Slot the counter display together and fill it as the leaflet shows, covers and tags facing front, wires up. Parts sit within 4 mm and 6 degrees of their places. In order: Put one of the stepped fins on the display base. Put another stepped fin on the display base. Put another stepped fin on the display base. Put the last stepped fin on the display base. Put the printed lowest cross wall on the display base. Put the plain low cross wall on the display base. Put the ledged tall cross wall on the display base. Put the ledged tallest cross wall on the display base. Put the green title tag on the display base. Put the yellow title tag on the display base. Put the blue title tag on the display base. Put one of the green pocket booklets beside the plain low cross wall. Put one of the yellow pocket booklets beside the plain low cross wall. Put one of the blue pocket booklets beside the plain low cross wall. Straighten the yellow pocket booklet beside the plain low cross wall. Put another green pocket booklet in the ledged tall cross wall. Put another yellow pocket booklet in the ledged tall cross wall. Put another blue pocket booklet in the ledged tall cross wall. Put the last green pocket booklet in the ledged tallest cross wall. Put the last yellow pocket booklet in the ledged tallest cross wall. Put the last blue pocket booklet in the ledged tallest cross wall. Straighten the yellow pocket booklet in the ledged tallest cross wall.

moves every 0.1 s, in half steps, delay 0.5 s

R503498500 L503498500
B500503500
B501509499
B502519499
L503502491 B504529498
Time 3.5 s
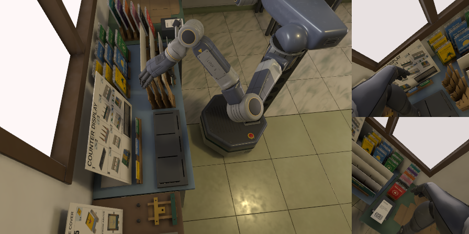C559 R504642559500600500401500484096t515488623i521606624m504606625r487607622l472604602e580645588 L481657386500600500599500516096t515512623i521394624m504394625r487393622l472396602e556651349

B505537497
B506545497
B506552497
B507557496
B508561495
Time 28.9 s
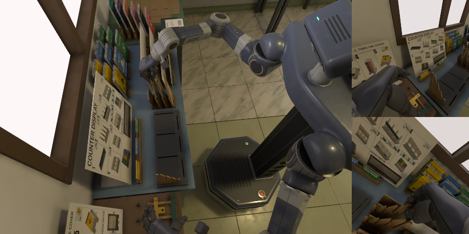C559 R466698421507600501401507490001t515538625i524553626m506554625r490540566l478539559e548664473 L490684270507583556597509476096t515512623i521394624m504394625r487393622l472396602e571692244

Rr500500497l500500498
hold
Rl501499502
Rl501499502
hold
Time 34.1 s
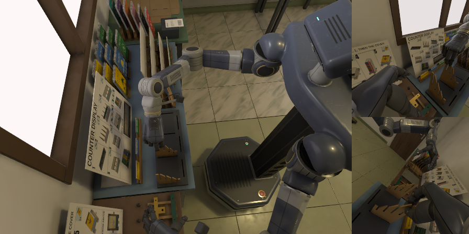C559 R480695334496599487510487401000t515540624i523553626m507554625r491540559l480537556e517672427 L490684270507583556597509476096t515512623i521394624m504394625r487393622l472396602e572692244

hold
R504500501
R504504501
R506508503
R507510504
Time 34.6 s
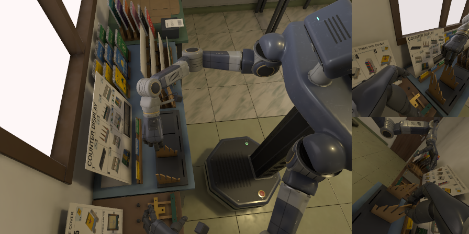C559 R480696335499599486511486402000t515540624i523553626m507554625r491540559l480537556e517673427 L490684270507583556597509476096t515512623i521394624m504394625r487393622l472396602e572692244

R506510503e502502504
R504510501e500502500
R496510502500500494500e500502494
R487510502500500492500
R487510502500500492500
R493508502500500494500
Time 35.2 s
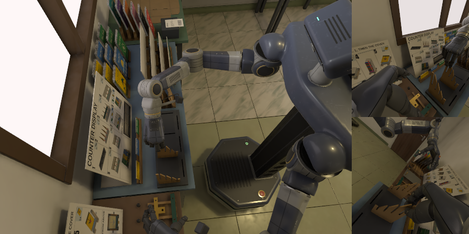C559 R481698335499599486511486402000t515540624i523553626m507554625r491540559l480537556e517674427 L490684270507583556597509476096t515512623i521394624m504394625r487393622l472396602e572692244

R499506501
hold
hold
hold
Rt501512496i499493498m499494498l500499501
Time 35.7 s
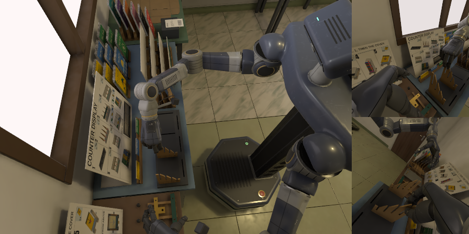C559 R479701334504599486510486401000t515540624i523553626m507554625r491540559l480537556e517674426 L490684270507583556597509476096t515512623i521394624m504394625r487393622l472396602e572692244

Rt500504499i500498499m500498499
Rt500499500i500501500m500501500l500501500
Rt500498500i500502500m500502500l500501499
Rt500497500i500503500m500503500
Rt500496500i500504500m500504500
Rt500495500i500506500m500505500r500500502l501500501
Rm500504500r499501505l500501503
hold
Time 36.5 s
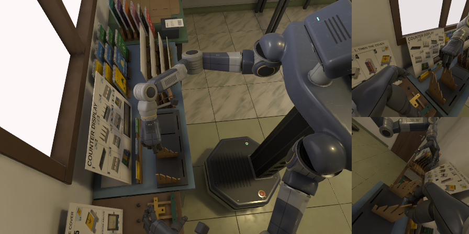C559 R479701334505599486510486401001t515539624i524554626m507554625r491540558l479537556e517674425 L490684270507583556597509476096t515512623i521394624m504394625r487393622l472396602e572692244

Rr500499503l500501502
R501494501r500500502
R501470501r500500502l500501501
R502446504500502500500r500500502
R502438518500508500500r500500502
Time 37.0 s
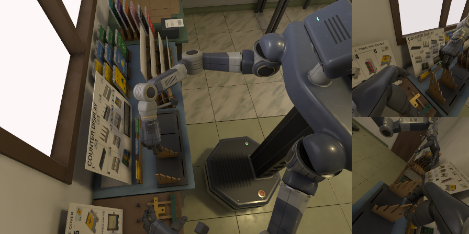C559 R479702334505599486510486401012t515533624i524561626m507560625r490540560l479538557e517674425 L490684270507583556597509476096t515512623i521394624m504394625r487393622l472396602e572692244

R502444532501516499500
R498464554504526498500e511482549
R499488568504534498500e518492565
R497498575504536496500e524498567
R496498574504536496500e528494566
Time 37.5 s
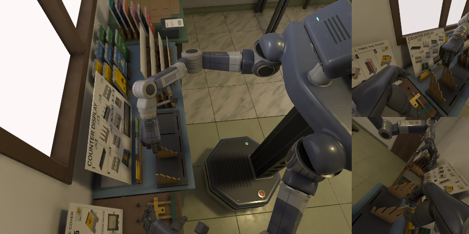C559 R478696334505599486509486401014t515532624i524562626m507561625r490540565l478539559e516672425 L490684270507583556597509476096t515512623i521394624m504394625r487393622l472396602e572692244

R497498572506538497500
R497498572506538497500
R497498572506536497500
R497498572506536497500
R497498572506536497500e534490546
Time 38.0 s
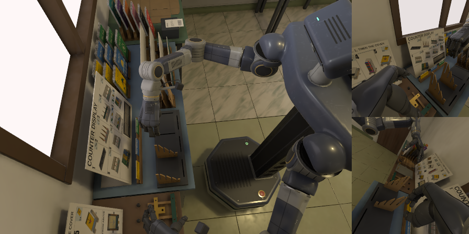C559 R478688349503599489484489402014t515532624i524562626m507561625r490540566l478539560e520668439 L490684270507583556597509476096t515512623i521394624m504394625r487393622l472396602e572692244

R497498572506536497500e533482543
R497498572506538497500e536482543
R497498572504538498500
R497498572506536497500
R496498574506536497500
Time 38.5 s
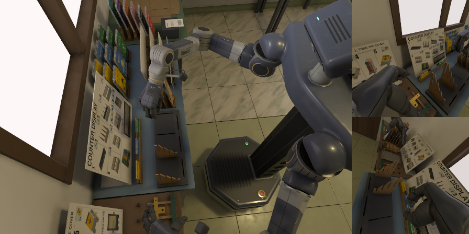C559 R476688367503600492453494412014t515532624i524562626m507561625r490540566l478539560e529666455 L490684270507583556597509476096t515512623i521394624m504394625r487393622l472396602e572692244

R494498572506536497500e529486525
R496498571506536497500e529478525
R497498572506538497500
R497498572506538497500
R497498569506536497500
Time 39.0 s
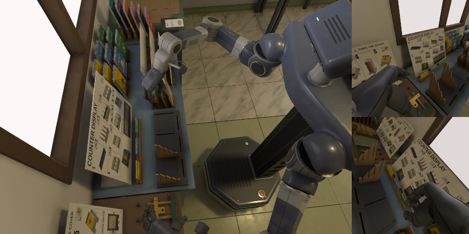C559 R475687389503600496423500436014t515532624i524562626m507561625r490540566l478539560e539663466 L490684270507583556597509476096t515512623i521394624m504394625r487393622l472396602e571692244

R497500567506534497500
R497508555503528497500e516490510
R498514540501520499500e516494510
R500510523503512500500e509498505
hold
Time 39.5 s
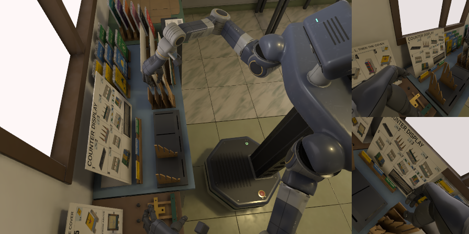C559 R473687409505600499406504467014t515532624i524562626m507561625r490540566l478539560e547659473 L490684270507583556597509476096t515512623i521394624m504394625r487393622l472396602e571692244

R501498499
hold
hold
hold
hold
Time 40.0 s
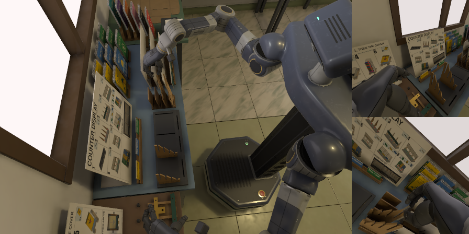C559 R473690422507600500401507490014t515532624i524562626m507561625r490540566l478539560e552657475 L490684270507583556597509476096t515512623i521394624m504394625r487393622l472396602e572692244

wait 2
R504512498
R507526498
R508530500
R510530501
R510528501499500501500
R508526500
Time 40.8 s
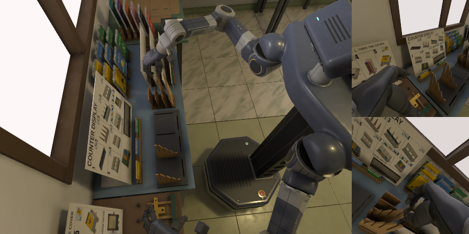C559 R473690422507600501401507490014t515532624i524562626m507561625r490540566l478539560e552657475 L490684270507583556597509476096t515512623i521394624m504394625r487393622l472396602e571692244

hold
R503504500
hold
hold
Rt500504500i500494499m499496500
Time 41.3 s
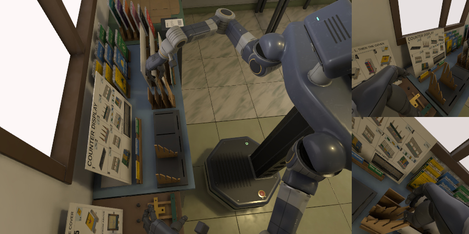C559 R474697421507600501401507490014t515532624i524562626m507561625r490540566l478539560e554662476 L490684270507583556597509476096t515512623i521394624m504394625r487393622l472396602e571692244

Rt500505500m499495500
Ri500494500m500495500
Rt500504500i500496500m500495500
Rt500504500i500495500m500495500
Rt500504500m500495500
Rt501506498i499497499m500498499r500500499
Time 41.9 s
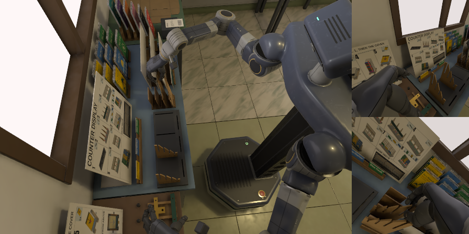C559 R475699421507600500401507490010t515534624i524558625m506559625r490540566l478539560e554663476 L490684270507583556597509476096t515512623i521394624m504394625r487393622l472396602e571692244

Rt502512495i498495497m500496497r500500497l501500497
Rt502518492i498493496m499494495
Rt502516494r500500497
Rt502516494i498491497m499492496r500500497l501500498
Rl501500498
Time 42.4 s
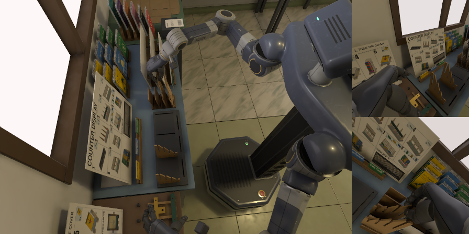C559 R475699421506600500401506490001t515537625i524553626m506553626r490540566l478539560e554663476 L490684270507583556597509476096t515512623i521394624m504394625r487393622l472396602e571692244

Rr500500497l500500498
Rl501499501
Rl501499501
hold
Rl501499501
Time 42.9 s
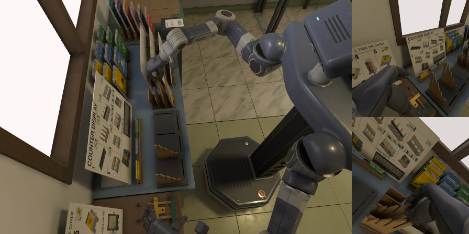C559 R475699421507600500401507490000t515539624i524553625m506553625r490540562l479539556e554663476 L490684270507583556597509476096t515512623i521394624m504394625r487393622l472396602e571692244

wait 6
R497478500
R494460492e484472493
R499466460e470468485
R506480428e456478474
R508490411e445482464
R509496409500498500500e447488463
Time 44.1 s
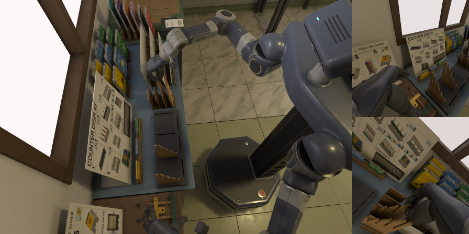C559 R475699421507600500401507490000t515539624i524553625m506553625r490540560l480538556e554663476 L490684270507583556597509476096t515512623i521394624m504394625r487393622l472396602e571692244

R510498423499486501500e463496473
R509498442497472503500
R505500460496466504500
R504502470496464504500
R505500474496464504500
